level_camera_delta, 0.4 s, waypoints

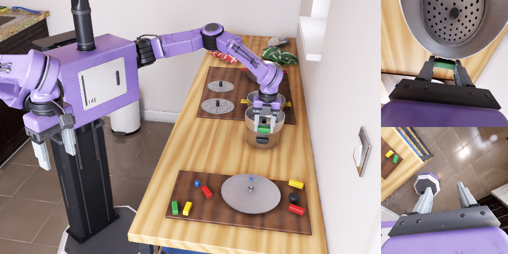R -304 513 713, 0 100 0, -59 0 -81, 60. L 280 749 1224, 0 100 -1, 98 0 -19, 47. Base. Camera 871, 0 52 85, 100 0 0

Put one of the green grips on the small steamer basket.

R499500500499500500500 L499505501501500500490 B500500499
